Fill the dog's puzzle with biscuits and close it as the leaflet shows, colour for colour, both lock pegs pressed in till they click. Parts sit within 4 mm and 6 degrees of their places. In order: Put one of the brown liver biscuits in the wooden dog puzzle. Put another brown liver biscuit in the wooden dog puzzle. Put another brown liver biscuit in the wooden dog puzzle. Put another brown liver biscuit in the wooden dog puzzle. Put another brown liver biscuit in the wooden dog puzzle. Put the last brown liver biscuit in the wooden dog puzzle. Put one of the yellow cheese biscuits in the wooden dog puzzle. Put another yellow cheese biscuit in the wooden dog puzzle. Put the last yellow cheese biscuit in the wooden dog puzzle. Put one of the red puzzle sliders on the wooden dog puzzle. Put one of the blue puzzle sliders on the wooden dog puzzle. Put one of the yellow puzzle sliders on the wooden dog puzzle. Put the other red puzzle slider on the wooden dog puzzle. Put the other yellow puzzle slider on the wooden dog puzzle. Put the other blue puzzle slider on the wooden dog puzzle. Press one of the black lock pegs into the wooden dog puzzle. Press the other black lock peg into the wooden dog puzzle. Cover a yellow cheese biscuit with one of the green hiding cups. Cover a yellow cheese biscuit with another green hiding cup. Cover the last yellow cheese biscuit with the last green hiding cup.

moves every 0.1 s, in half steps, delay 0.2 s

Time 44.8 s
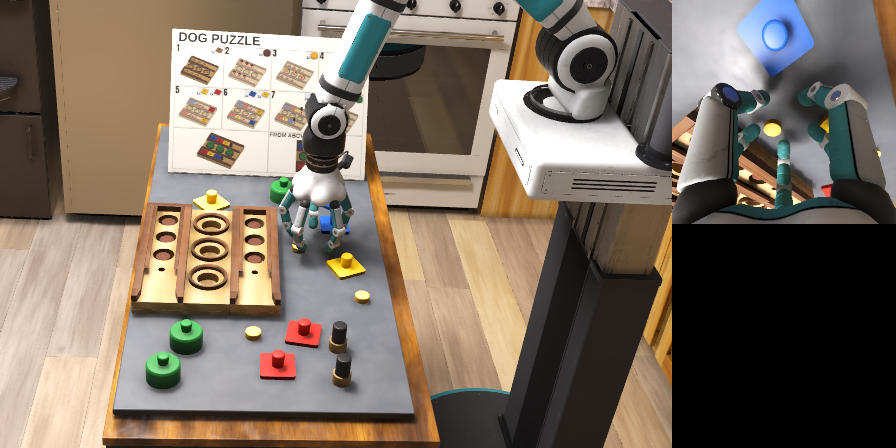C533 R515746622500600500508500400065t500460647i539487647m524533647r476533647l462487647e558591629

R500512500t500506500i496502500m496496500r504495500l506502500
R500524500500498500500
R502520501t500505500i495501500m497496500r503495500l506502500
R502508501i495501500m498497500
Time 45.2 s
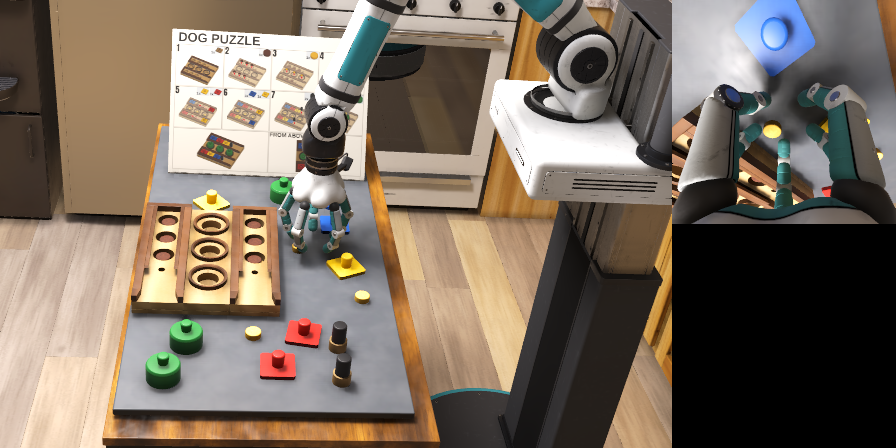C533 R515748622500600500508500400058t500464647i537488647m522530647r478530647l465488647e558592629

R503502503t500503499i497501499m498497499r503496499l504501499
Rt500501500i498501500m499499500r501499499l501501499
hold
R502500501
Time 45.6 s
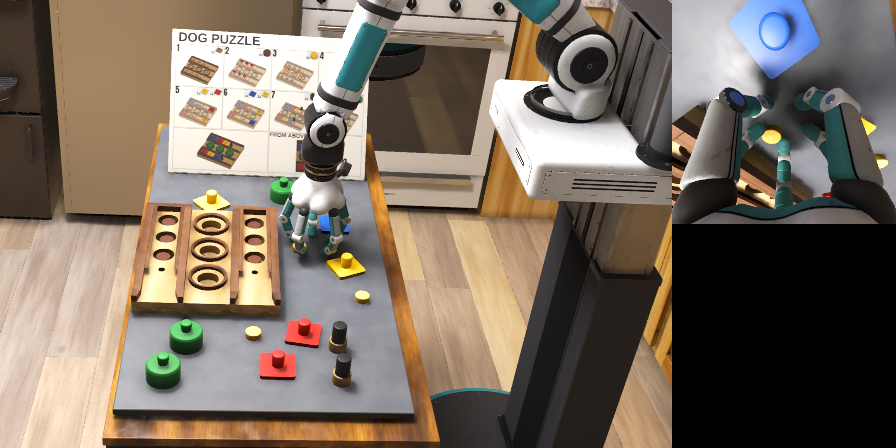C533 R515750622500600500509500400049t500468646i532489646m519527646r481527647l469489647e556594629

Ri499500500
R502496501r499499500
R500480503
R495458503r499498500
R479436506l500502500
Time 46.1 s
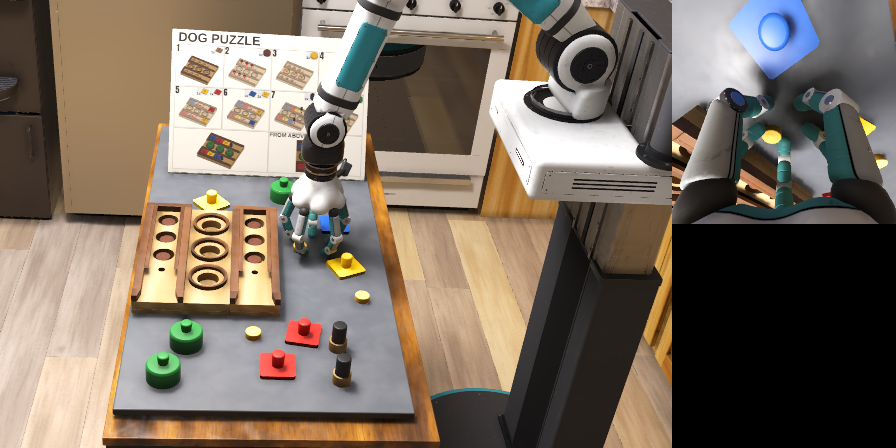C533 R515749622500600500509500400049t500468647i531490646m519527647r481527646l469489646e556594629

R459426507r500498500
R431434511
R407452514
R395478517l501502500
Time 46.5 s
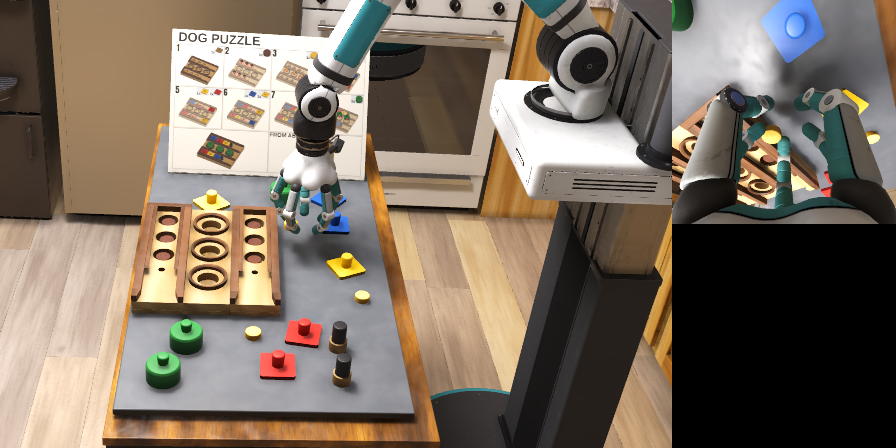C533 R508736622500600500509500400050t500468647i531490646m519527647r481527647l469490647e562587631

R395498517
R402514515
R413524514
R440530511r500498499
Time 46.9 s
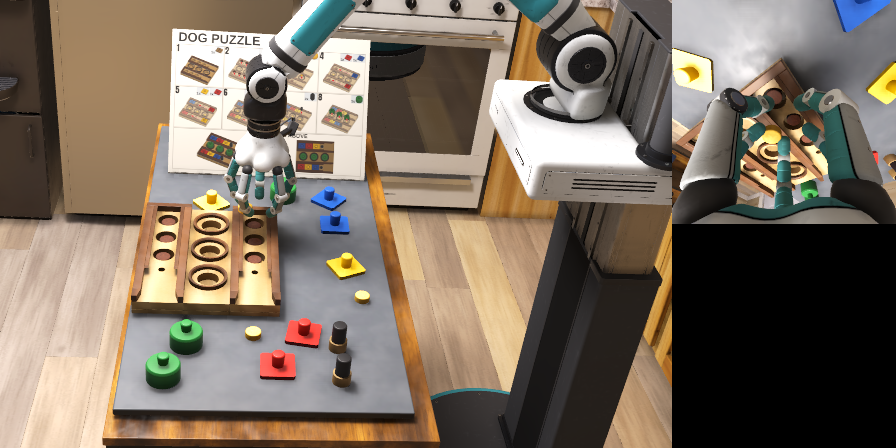C533 R485732625501600500509500400049t500468647i531490646m519527647r481527647l469490647e556593633

R466526508
R489514504
R499504502
R502498501l502502500
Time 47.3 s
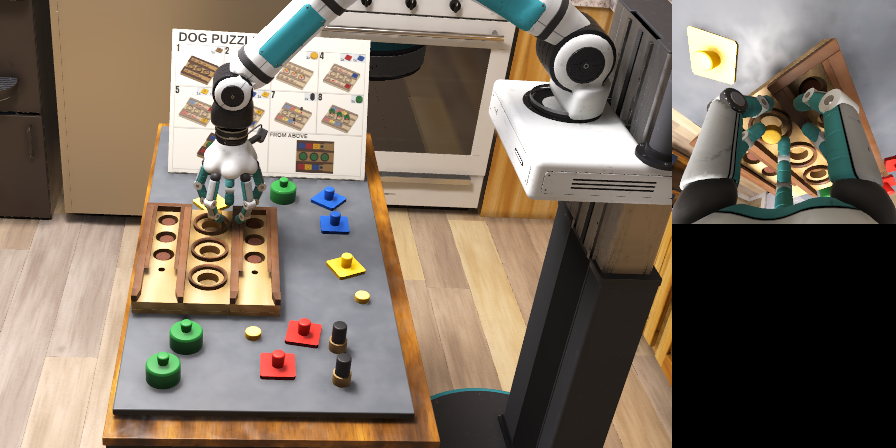C533 R473738627501600500509500400049t500468647i531490646m519527647r481527647l469490647e547605634

hold
Rr500498500
Rl501502499
Rl501502499
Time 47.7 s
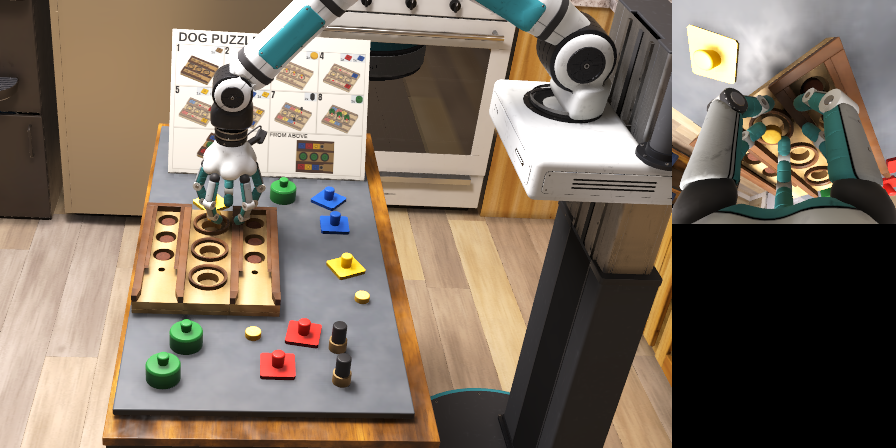C533 R473739627500600500509500400049t500468647i531490646m519527647r481527646l469490647e547606634

Rr500497499
Rl501502499
Rt500499500i501500500m501500500r500498499l500502499
R503500503t500495500i504499500m503503500r497501499l496501499
